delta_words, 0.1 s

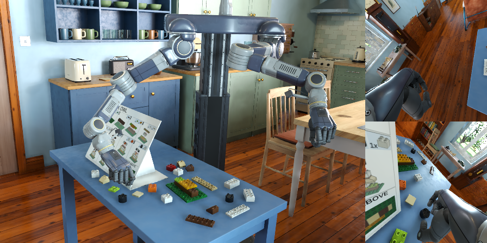R -213 589 1139, 1 100 -1, 85 -1 -53, 24, tips 16 20 106, 16 74 108, 6 44 74, -10 40 66, -21 39 59. L 478 400 1102, 0 100 0, 1 0 100, 0, tips 17 -38 106, 18 -57 108, 6 -43 74, -10 -41 66, -21 -39 59. Base. Camera 641, 1 28 96, 100 -3 0

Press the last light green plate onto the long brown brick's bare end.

R left 28 down 10 away 29 ccw 3 close 1t500500500m500500499r500500500l500500500 L right 0t500500501i500500500m500500500r500500499l500500499 B500500500
